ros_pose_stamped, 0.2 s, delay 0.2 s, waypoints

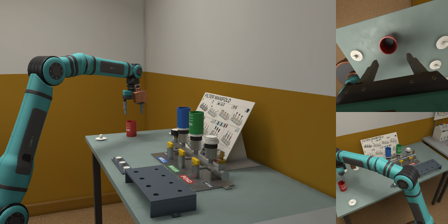R 638 525 137, -1 -1 -100, 99 13 -1, 78. Camera 380 -1315 439, 24 96 -16, 97 -24 0
pose: {position: {x: 0.6375, y: 0.5253, z: 0.1366}, orientation: {x: 0.661, y: 0.750, z: -0.005, w: 0.001}}
gripper: {position: 0.0782}

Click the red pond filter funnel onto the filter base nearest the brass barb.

pose: {position: {x: 0.6285, y: 0.5532, z: 0.1129}, orientation: {x: 0.662, y: 0.749, z: 0.000, w: -0.003}}
